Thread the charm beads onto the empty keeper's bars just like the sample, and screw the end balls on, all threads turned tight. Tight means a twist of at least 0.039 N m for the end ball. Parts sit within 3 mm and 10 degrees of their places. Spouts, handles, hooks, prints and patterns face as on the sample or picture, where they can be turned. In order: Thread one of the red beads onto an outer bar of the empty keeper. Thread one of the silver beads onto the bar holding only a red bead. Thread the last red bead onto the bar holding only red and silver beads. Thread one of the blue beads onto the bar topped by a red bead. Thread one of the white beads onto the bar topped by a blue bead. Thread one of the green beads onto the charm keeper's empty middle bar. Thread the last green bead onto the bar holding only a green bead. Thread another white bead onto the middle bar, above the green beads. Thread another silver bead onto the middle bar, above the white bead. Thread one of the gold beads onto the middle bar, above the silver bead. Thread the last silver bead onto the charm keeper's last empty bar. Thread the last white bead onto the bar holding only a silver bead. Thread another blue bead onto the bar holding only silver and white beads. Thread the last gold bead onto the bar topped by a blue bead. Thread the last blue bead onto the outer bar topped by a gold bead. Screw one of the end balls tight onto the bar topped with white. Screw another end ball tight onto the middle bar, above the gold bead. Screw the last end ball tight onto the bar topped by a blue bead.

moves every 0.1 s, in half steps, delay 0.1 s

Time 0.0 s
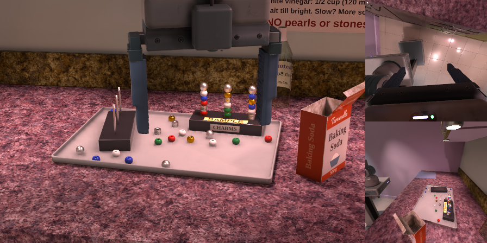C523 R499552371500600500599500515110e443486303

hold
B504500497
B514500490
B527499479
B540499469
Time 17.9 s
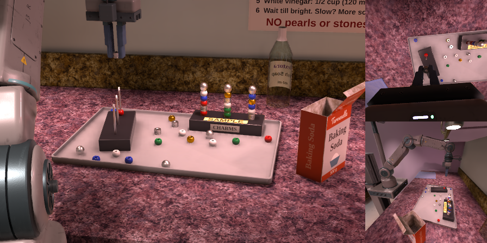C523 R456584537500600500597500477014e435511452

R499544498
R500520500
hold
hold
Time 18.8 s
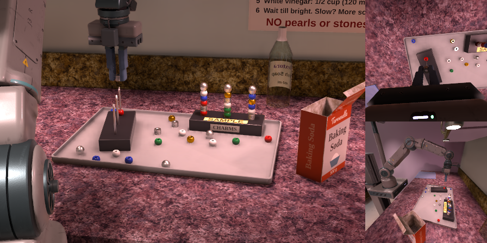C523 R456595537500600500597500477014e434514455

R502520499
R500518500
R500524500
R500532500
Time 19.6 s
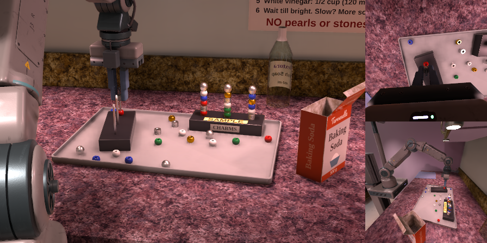C523 R456608537500600500597500477014e434517458

R500524500
R500512500501500502514
hold
R500500500
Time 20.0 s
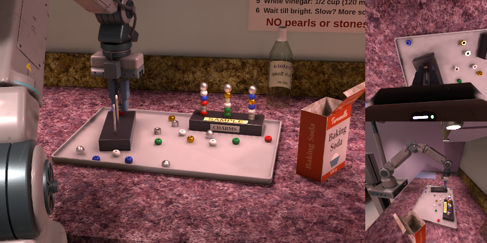C523 R456613537500600500597500477026e434519459

hold
R500498500
R502484499
R502468499
R502442499
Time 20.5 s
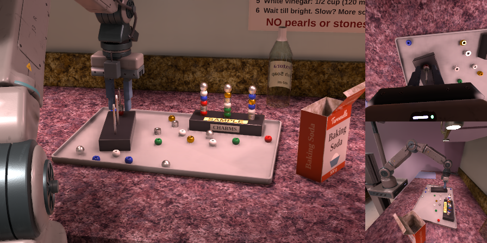C523 R456612537499600500597501477028e434518459

R503424498
R525424492500506500500
R555442483499516498500e514482485
R583464476500528500500e522488489
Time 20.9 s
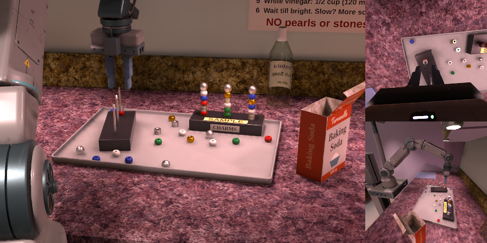C523 R458597536499600500597501475028e436513455

R596482473500540500500
R603496469500554500500
R605506469500564500500
R605512469500570500500
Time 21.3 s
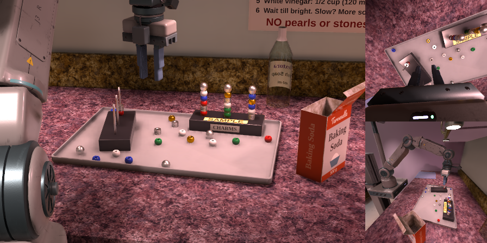C523 R478592531500600500585500448028e441512453

R604516470500574500500
R601522470500576500500
R601526470500576500500
R601528470500574500500
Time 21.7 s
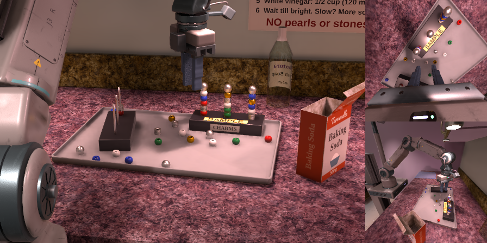C523 R500596524500600500545500411028e450515456

R599532471500570500500
R597538472499562498500
R596542473499554498500
R588550475500542500500e550548517
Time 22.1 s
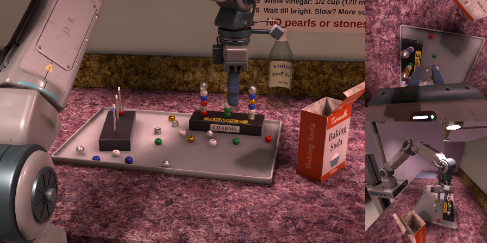C523 R522603518500600500494500400028e460523460

R575554478502528499500
R547546486502514499500
R522534494
R506518499500500500500
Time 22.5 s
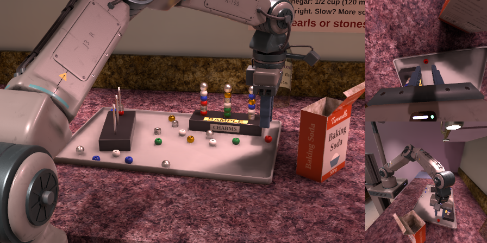C523 R538614514500600500471500404028e470532462

hold
hold
hold
hold
R502514499
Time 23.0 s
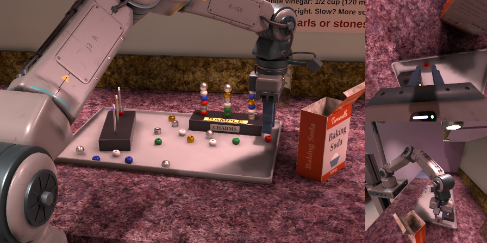C523 R539616513499600500471500404028e471533463

R502526496
R502530499
R500524500
R500516500
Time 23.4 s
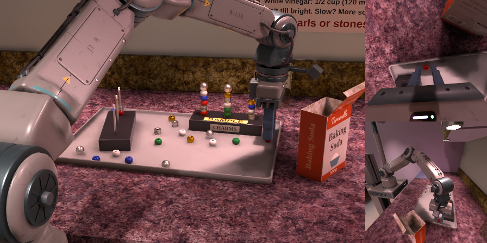C523 R539620513500600500472500404028e472535463

R500508500
hold
hold
R500500500499500498484
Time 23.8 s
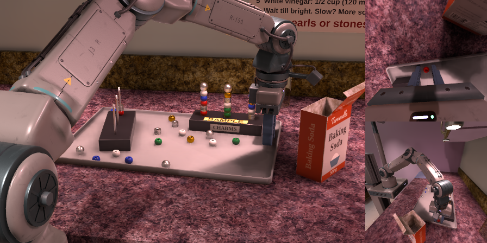C523 R539623513500600500472500404028e472536464

hold
hold
hold
R500498500500500500495
R498486501
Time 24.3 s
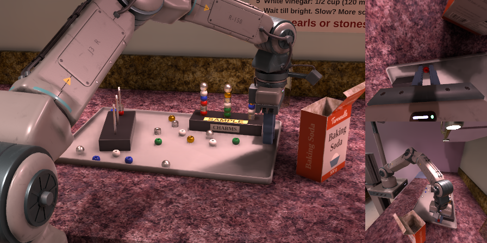C523 R539623513500600500472500404016e472536464

R494470501
R474454507500498500500
R450446514500494500500
R428446520500488500500
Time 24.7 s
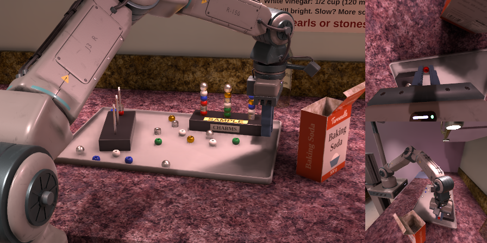C523 R537617514500600500472500404016e469532463

R415450525500484500500
R407456528498478501500
R404460527498474501500e438468490
R404464527500470500500e440472489
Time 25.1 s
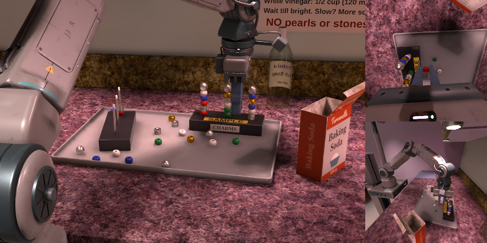C523 R519606519500600500484500401016e457523461

R403466528501468502500
R401468529501466502500
R403470528500466500500
R401472529498468501500
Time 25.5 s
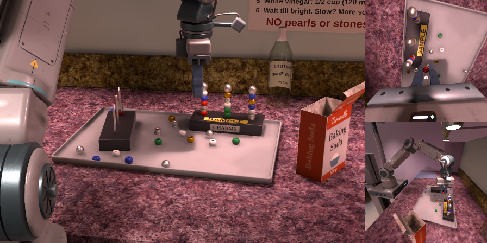C523 R498598525500600501508501400016e445517458

R399474530498470501500
R400478532500474500500
R399480530500478500500
R404486527500482500500
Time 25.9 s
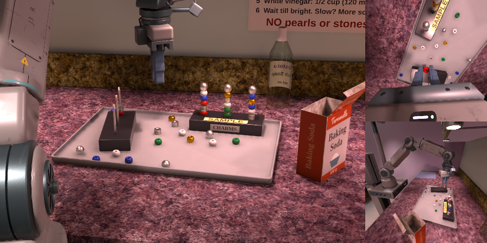C523 R476593532500600500530500405016e436514455

R413494526500488500500
R439504518500494500500e468510505
R465512512
R484510505501500502500
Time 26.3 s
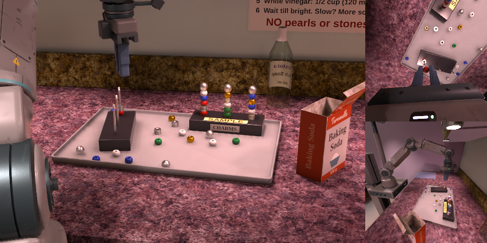C523 R458591537501600500539500408016e428515455

hold
hold
R502510499
R503522501
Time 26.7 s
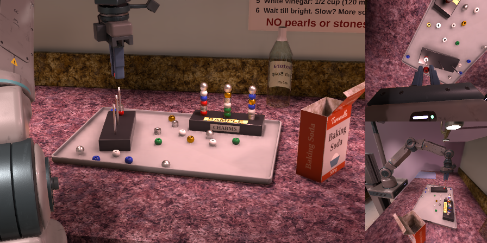C523 R456593537500600500539500408016e427515456

R503526501
R502522499
R501518497
R500518500
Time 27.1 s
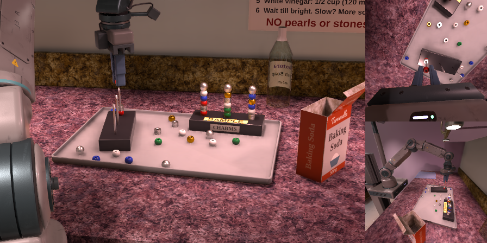C523 R456597537500600500539500408016e427517457

R500526500
R500538500
R500542500
R500540500
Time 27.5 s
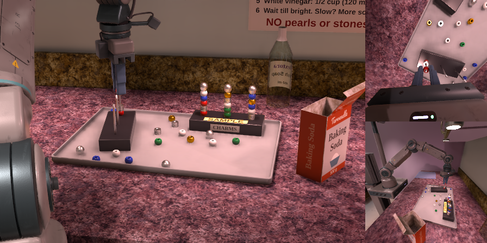C523 R456603537500600500539500408016e427518458

R500526500
R500514500500500500512
hold
hold
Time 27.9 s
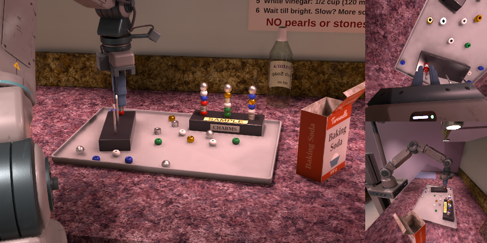C523 R456610537500600500539500408027e427520460

hold
R502496499
R502484499
R502468499
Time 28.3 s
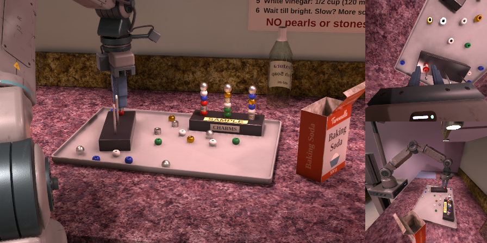C523 R456609537500600500539500408028e427520460

R500442496500498500500
R502422487500494500500
R509426460500486500500
R513446429500478500500
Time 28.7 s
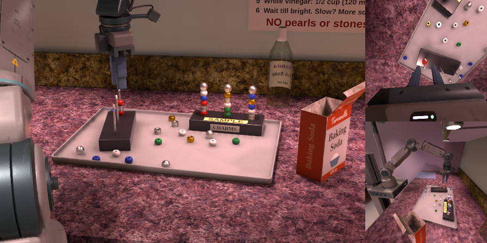C523 R456596535500600500542500409028e428515456

R516474406500466500500
R517498396500456500500e507438426
R519520395498450501500
R518534398497448499500
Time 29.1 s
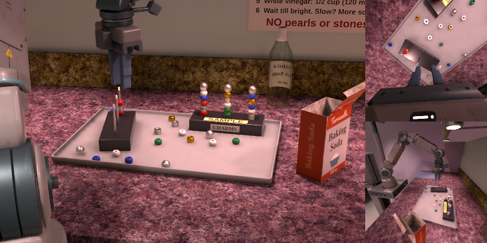C523 R460592515500600501565501424028e429501441

R518548405499450498500
R516560414500454500500
R513572429498462501500
R509576448498474501500
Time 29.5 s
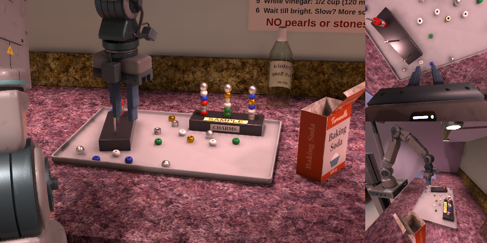C523 R464603495500600500588500453028e434494429

R504562472500486500500
R503542489
R502520496
R502506499
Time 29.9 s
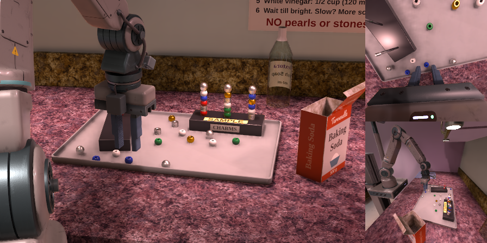C523 R465615489500600500592500461028e436495432

R500500500500500500500
hold
R500502500
R500514500
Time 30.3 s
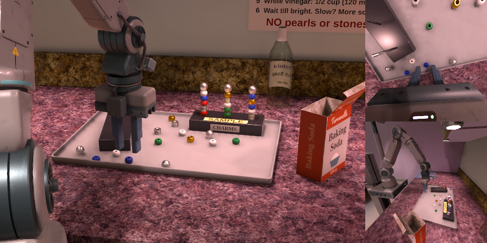C523 R465616489500600500592500461028e436495433

R500526500
R500528500
R500524500
R500516500
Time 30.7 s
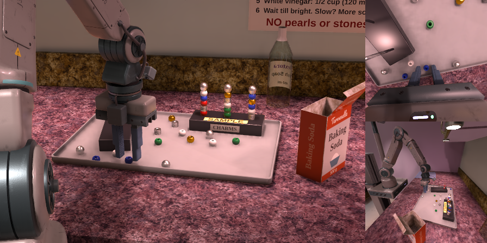C523 R465621489500600500592500461028e436497435

R500510500
hold
hold
R500500500500498500484
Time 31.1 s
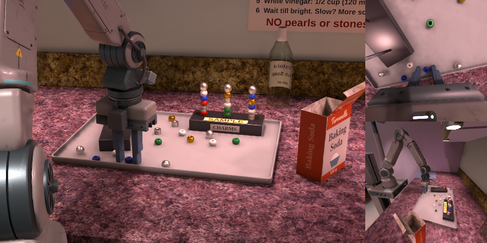C523 R465622489500600500592500461028e437498437

hold
hold
hold
R500496500
R500484500500500500495
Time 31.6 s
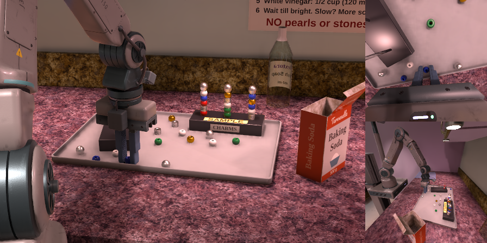C523 R465623489500600500592500462016e437498437

R500464500
R498436508
R496414524
R492414549
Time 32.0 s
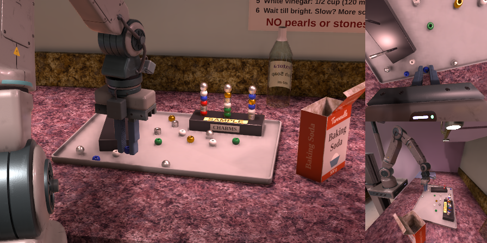C523 R465615490500600500592500462016e436495432

R488424573e483506510
R484436589
R480446598
R481458605500502500500
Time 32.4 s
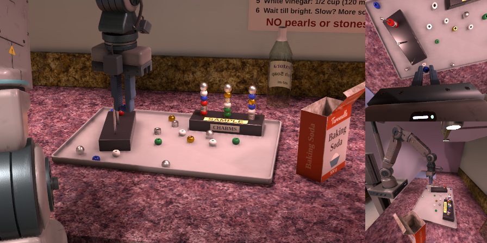C523 R462597504500600500592500462016e433496433

R482470606
R479482606
R482492597
R488508570
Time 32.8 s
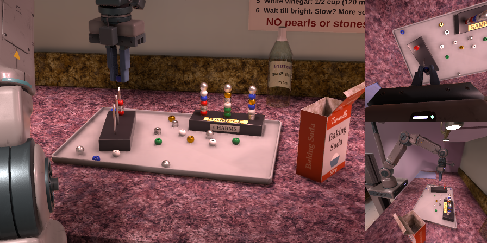C523 R458590527500600499592500461016e432506447

R493518539
R498512515
hold
hold
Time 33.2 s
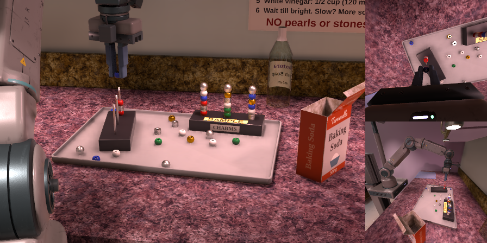C523 R456593537500600500592500461016e433513455

hold
R500512500
R500524500
R500526500
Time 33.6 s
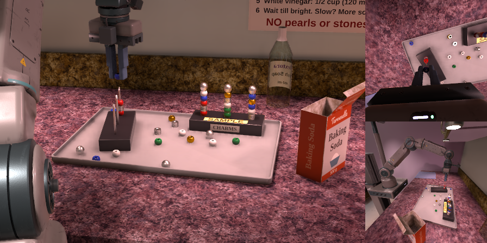C523 R456594537500600500592500461016e433514455

R500522500
R500518500
R500518500
R500522500
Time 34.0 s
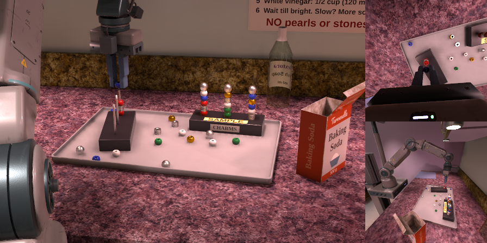C523 R456599537500600500592500461016e433515456

R500526500
R500528500
R500526500
R500518500
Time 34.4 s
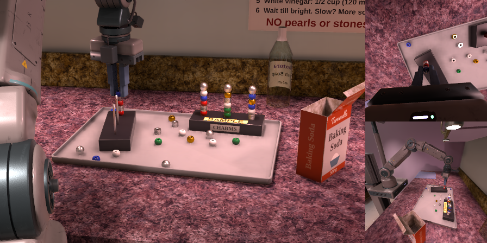C523 R456605537500600500592500461016e433516457

R500510500502500499512
hold
hold
R502500499
R502498499
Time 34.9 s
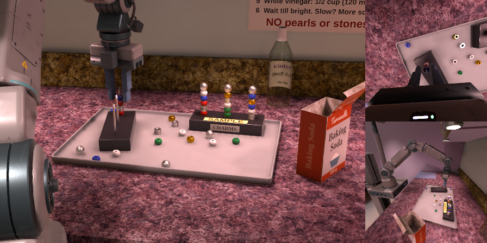C523 R456607537500600500592500461028e432517458

R500484500
R499466498
R501448486500498500500
R501438467500496500500
